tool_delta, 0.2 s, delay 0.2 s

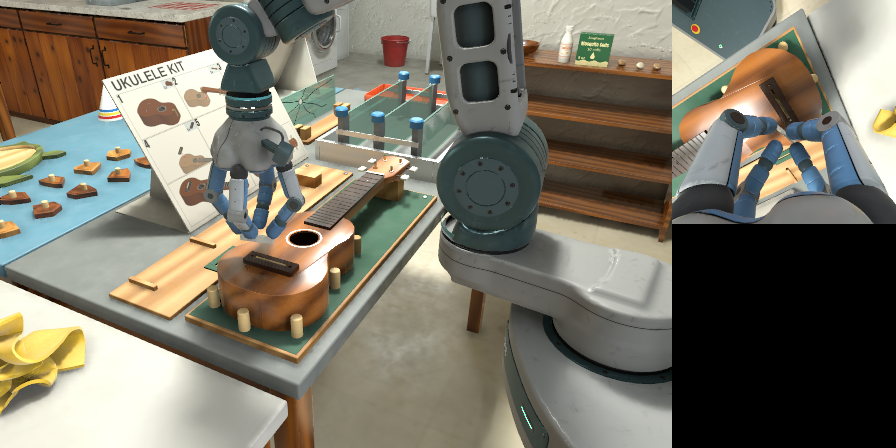R -118 382 693, -3 100 -6, -97 -1 23, 30, tips 0 -26 156, 17 0 152, 0 24 155, -16 0 152. Base. Camera 495, 0 48 88, 100 1 0

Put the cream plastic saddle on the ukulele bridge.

R522471510499501530485t500506498i500500500m500491496r500500500 B500500500
